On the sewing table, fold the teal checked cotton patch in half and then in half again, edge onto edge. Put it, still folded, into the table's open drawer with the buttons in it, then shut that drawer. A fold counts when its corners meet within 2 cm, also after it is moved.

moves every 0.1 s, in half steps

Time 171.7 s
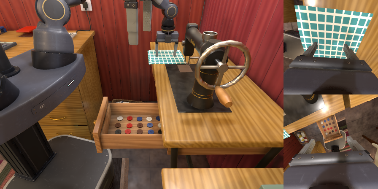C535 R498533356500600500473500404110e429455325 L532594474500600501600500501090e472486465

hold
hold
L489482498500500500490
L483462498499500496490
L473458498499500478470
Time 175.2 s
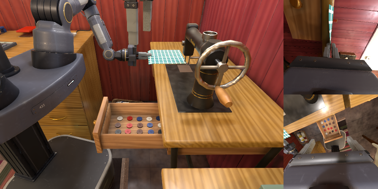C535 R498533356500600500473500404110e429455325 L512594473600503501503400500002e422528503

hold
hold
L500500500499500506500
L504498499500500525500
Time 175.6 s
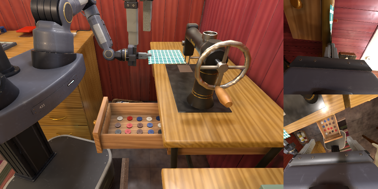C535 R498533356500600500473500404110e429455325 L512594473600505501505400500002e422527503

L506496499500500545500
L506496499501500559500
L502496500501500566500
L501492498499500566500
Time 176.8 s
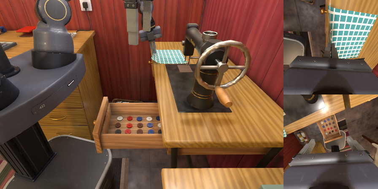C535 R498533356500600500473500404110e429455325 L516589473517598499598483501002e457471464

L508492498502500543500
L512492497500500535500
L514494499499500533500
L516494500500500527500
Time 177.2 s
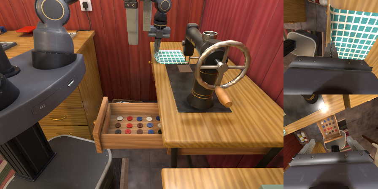C535 R498533356500600500473500404110e429455325 L519587473489599500599511501002e468478461

L518494498500500516500
L520494497
L520496499501500498500
L520496499501500494500
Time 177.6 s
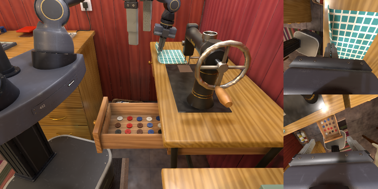C535 R498533356500600500473500404110e428455325 L523586473482598500598518501002e472482460

L520496499500500492500
L514498499
hold
hold
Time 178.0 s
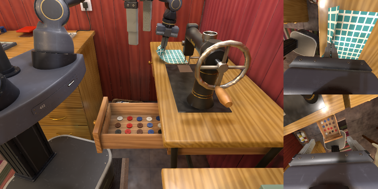C535 R498533356500600500473500404110e429455325 L527585473486599500599514501002e473482460

hold
hold
hold
hold
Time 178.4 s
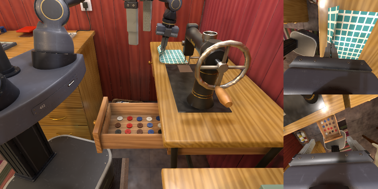C535 R498533356500600500473500404110e429455325 L527585473486599500599514501002e473482460

hold
hold
hold
hold
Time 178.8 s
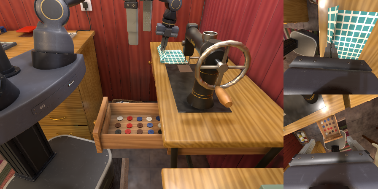C535 R498533356500600500473500404110e429455325 L527585473486599500599514501002e473482460

hold
hold
L520490499500500490500
L545482498500500484500
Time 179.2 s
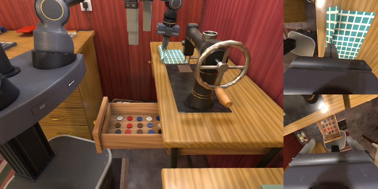C535 R498533356500600500473500404110e429455325 L530584473490600500600510501002e472482460

L557486499501500485500
L561498498500500492500
L561508498500500498500
L557516499501500504500
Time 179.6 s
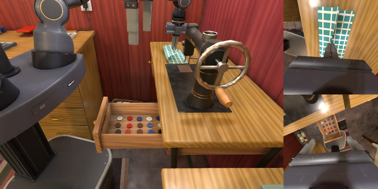C535 R498533356500600500473500404110e429455325 L544584473494600500600506501002e477488459

L551524498501500506500
L545530500500500508500
L535532500500500508500
L522528499500500508500
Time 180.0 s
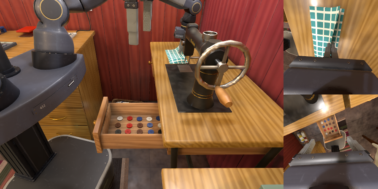C535 R498533356500600500473500404110e428455325 L553590473488599500599512501002e487504456

L512516499
L502506500500500502500
L498500499
hold
hold
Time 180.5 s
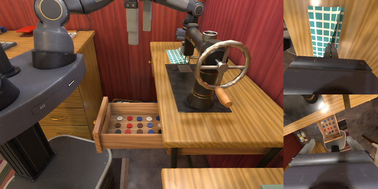C535 R498533356500600500473500404110e428455325 L554592473486599500599514501002e490510454

hold
L498500499500500500518
hold
hold
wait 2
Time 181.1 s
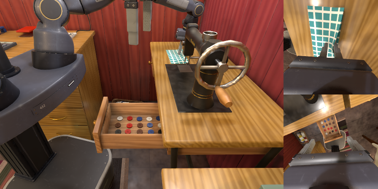C535 R498533356500600500473500404110e428455325 L554592473486599500599514501020e490510454

hold
L498492499501500496500
L502474500502500489500
L500460500501488485500
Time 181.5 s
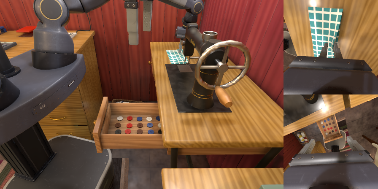C535 R498533356500600500473500404110e428455325 L555588473491600500600509502020e488506455

L492466500501460487500
L482474500502436491500
L475480500503426493500
L473484500503424493515
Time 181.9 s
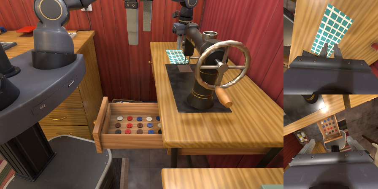C535 R498533356500600500473500404110e428455325 L551583473498600499588502547020e483494456

L476490502503424495500
L480494501501424498540
L482498500500424498540
L484500500500424498540
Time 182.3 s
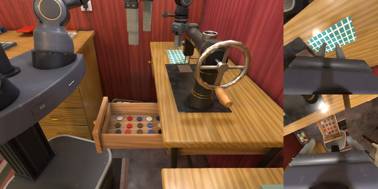C535 R498533356500600500473500404110e429455325 L547582474500600500548500588039e480487454

L484502500500426500540
L486504501500432502540
L488504501500444500540
L491502498500462500536
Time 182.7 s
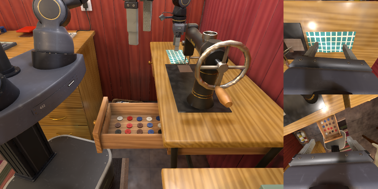C535 R498533356500600500473500404110e429455325 L544582474500600500504500600089e480485452

L494500499500482500500
L496502499500496500500
hold
hold
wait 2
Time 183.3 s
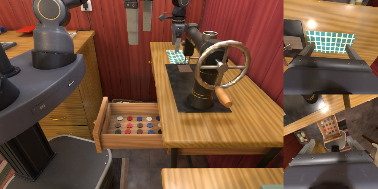C535 R498533356500600500473500404110e428455325 L544583474500600500499500600104e480485451

L500520498
L501540498
L500546498
L498538499
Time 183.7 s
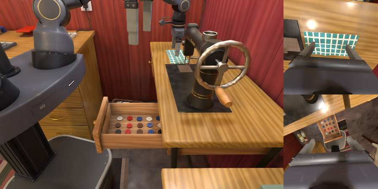C535 R498533356500600500473500404110e428455325 L545589474500600500499500600104e482489452

L498532499
L498526499
L496514499
L494504501500506500500
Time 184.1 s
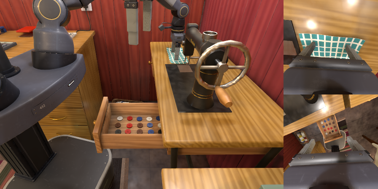C535 R498533356500600500473500404110e428455325 L544594474500600500499500600104e483491452

L491504504500524500500
L485504508500544500500
L479504509500556500500
L478504509500562500500
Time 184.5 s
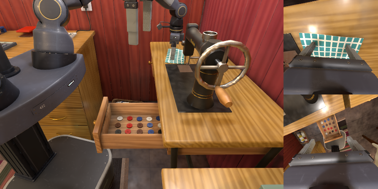C535 R498533356500600500473500404110e429455325 L542594475500600500527500596104e481490455

L479504505500564500500
L478504503500566500500
L478504501500566500500
L479504499500566500500
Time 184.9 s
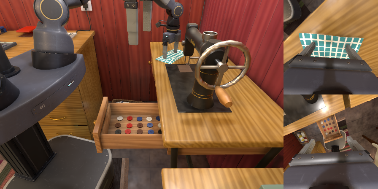C535 R498533356500600500473500404110e429455325 L538594476500600500568500573104e478489459

L478504495502564500500
L478504493502564500500
L478504495500566500500
L479504497500564500500
